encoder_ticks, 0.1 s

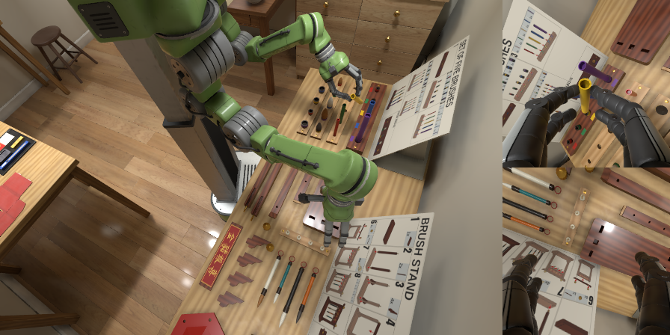R joints 39 -25 93 47 115 154 -15, 383 -446 178, 0 0 -100, 0 100 0, 126, tips 18 -74 147, 18 74 147, -18 74 147, -18 -74 147. L joints -27 -37 63 97 33 -95 58, 479 -24 199, 58 -38 -72, -81 -16 -57, 11, tips 18 11 149, 18 -16 149, -18 -21 146, -18 21 147. Torso joints 721. Base. Camera 279 -664 866, -16 47 -87, 99 7 -15
2496,1765,3109,2579,3354,3800,1882,126,18,-74,147,18,74,147,-18,74,147,-18,-74,147,1745,1630,2766,3148,2424,966,2709,11,18,11,149,18,-16,149,-18,-21,146,-18,21,147,721,0,0,2048

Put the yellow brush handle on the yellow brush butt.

2496,1764,3112,2578,3352,3801,1881,126,18,-74,147,18,74,147,-18,74,147,-18,-74,147,1782,1644,2775,3116,2428,981,2834,0,18,4,147,18,-3,144,-18,-20,146,-18,21,147,721,0,0,2048
